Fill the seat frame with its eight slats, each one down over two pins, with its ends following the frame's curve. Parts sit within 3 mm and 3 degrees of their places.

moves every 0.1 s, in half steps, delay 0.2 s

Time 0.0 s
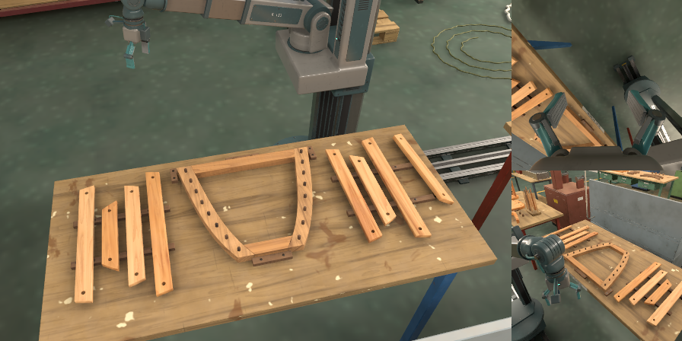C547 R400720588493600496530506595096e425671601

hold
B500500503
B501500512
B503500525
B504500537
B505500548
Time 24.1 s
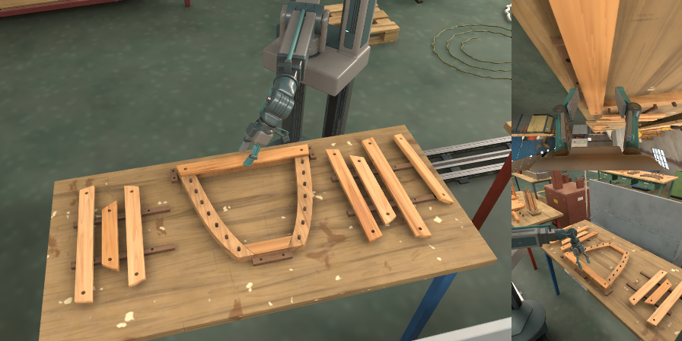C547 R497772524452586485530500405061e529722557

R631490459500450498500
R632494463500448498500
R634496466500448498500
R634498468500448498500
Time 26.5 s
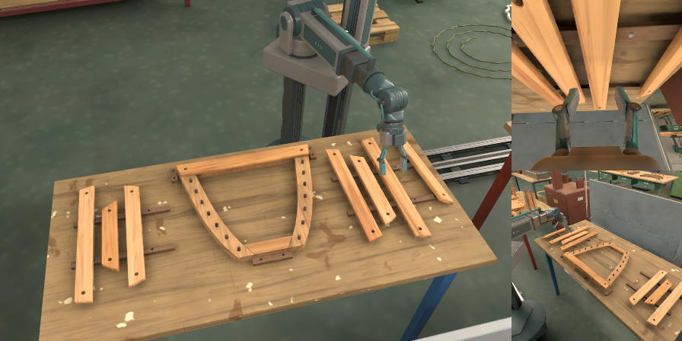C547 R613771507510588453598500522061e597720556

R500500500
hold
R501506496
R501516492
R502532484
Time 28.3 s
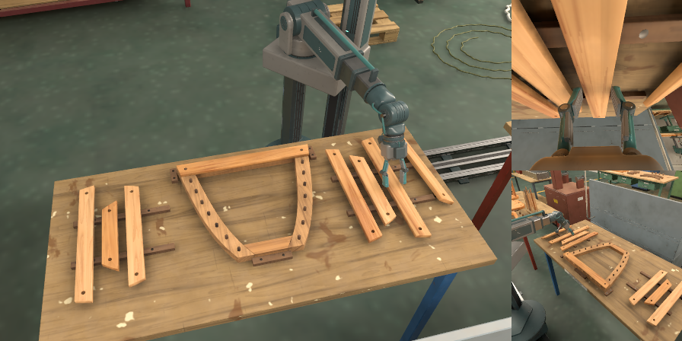C547 R615780502511588453598500522046e598728551

R500500500500500500490
R498488500500500500490
R496472499
R477448503500492500500
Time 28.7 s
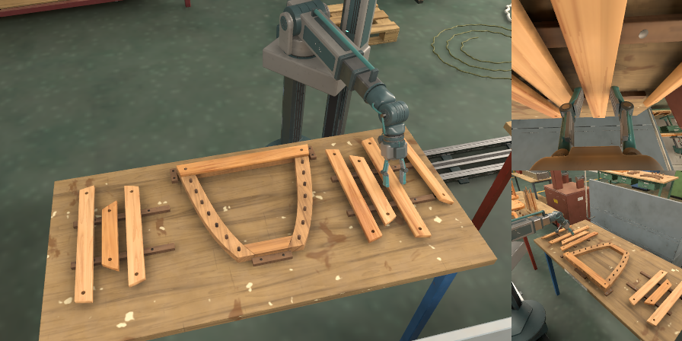C547 R615780502511588453598500522046e598728551

R453430506500482500500
R422428510500470500500
R400440511500460500500
R385460513500454500500
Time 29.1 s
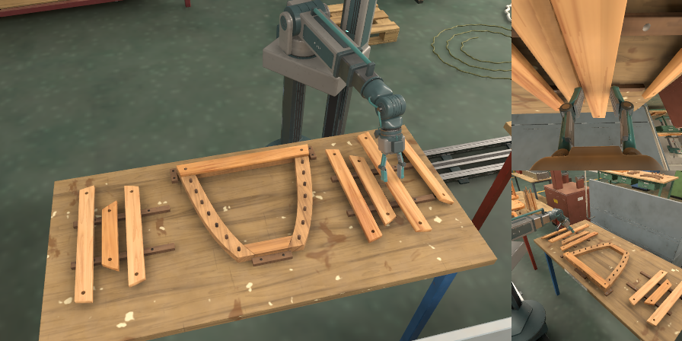C547 R609770502514588455595500530046e591720551

R377474514500452500500
R375484515498452500500
R375488515498452502500
R373492515498452502500
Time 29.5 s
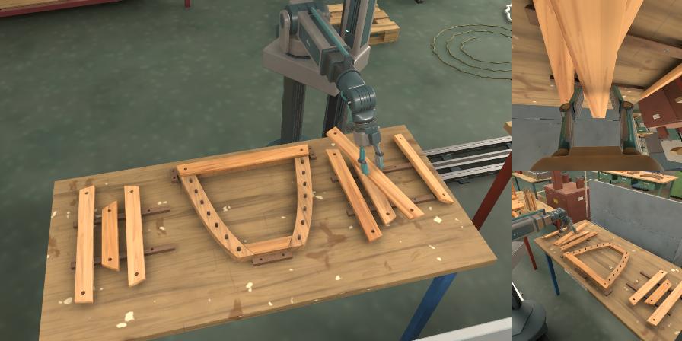C547 R589765505526588460584499554046e569716552

R373492515500452502500
R373494515500452500500
R373496515500452500500
R373498515500452500500
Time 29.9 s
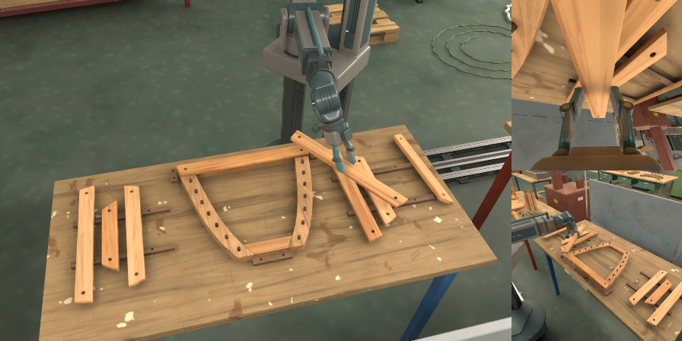C547 R566764507537588470563500577046e548715550

R373498515500452502500
R373498517500452502500
R373498517500452502500
R371500517500450500500
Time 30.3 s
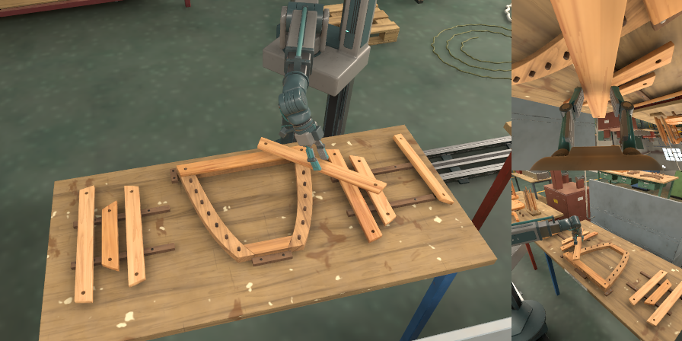C547 R547763509543588479543500590046e527714546

R371502515500450500500
R371502515500452500500
R373502515500452502500
R373504515500452502500
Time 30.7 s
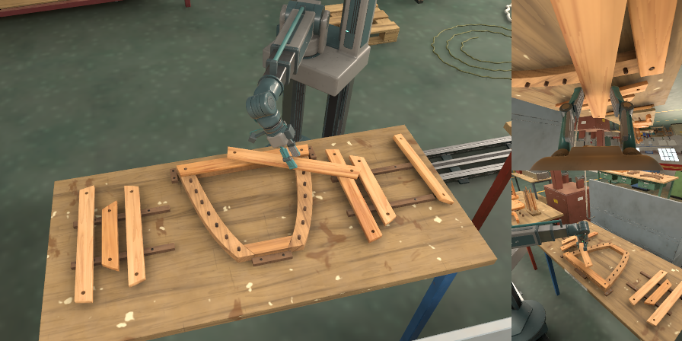C547 R523764512548587494513500599046e507715540

R373508515500452502500
R379518514502456500500
R393530512502462500500
R420538509500474500500
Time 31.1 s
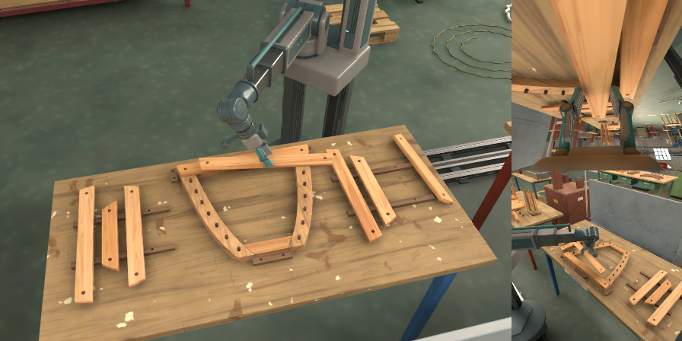C547 R505765514548588505489500599046e489716534

R453538506500486502500
R479528503
R492516501
hold
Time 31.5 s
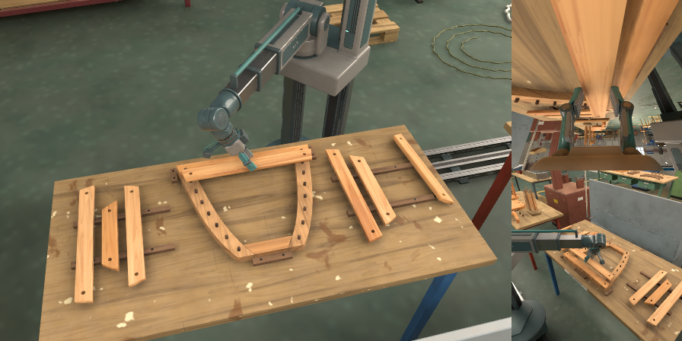C547 R495771515547588511478500598046e480721531

hold
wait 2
R502502500
R502506500
R502510498
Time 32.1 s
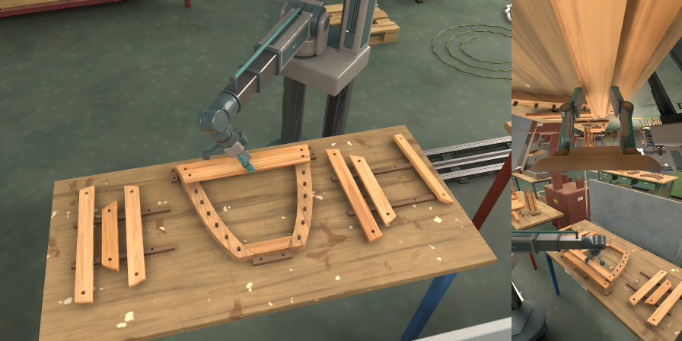C547 R495772515547588511478500598046e480721531

R500514498
R500514498
R500514500
R500512500
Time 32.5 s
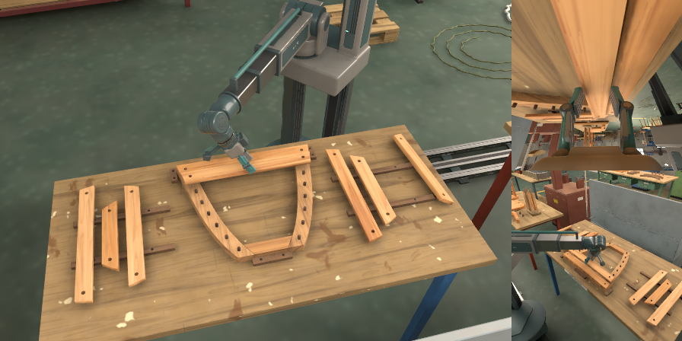C547 R495774515547588511478500598046e480723531

hold
hold
hold
R500502500500500500515
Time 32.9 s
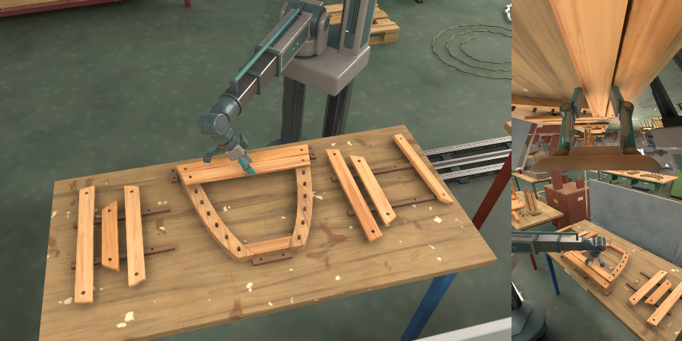C547 R495775515546588511478500598046e480724531

hold
hold
R500500500
R498496500
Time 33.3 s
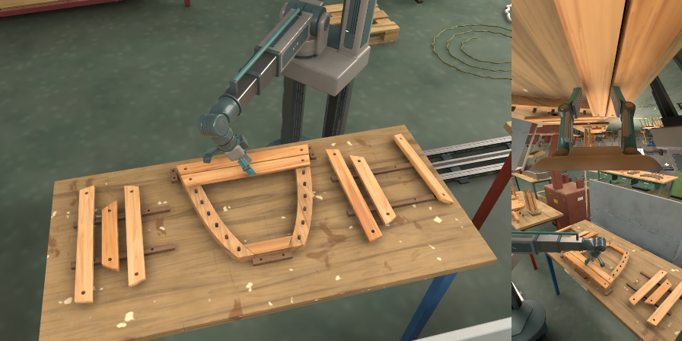C547 R495776515547588511478500598060e480725531

R491482495
R475468489500504500500
R441462470500516498500
R409464453500530498500
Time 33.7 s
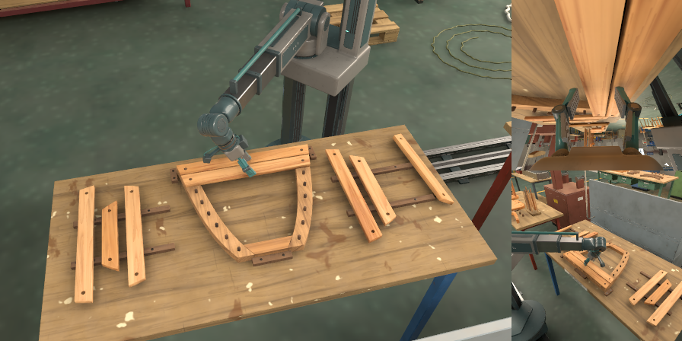C547 R494774515547588511478500598061e479723531

R383474442498542498500
R371482436498548500500
R367490436498552500500
R364494433500552500500
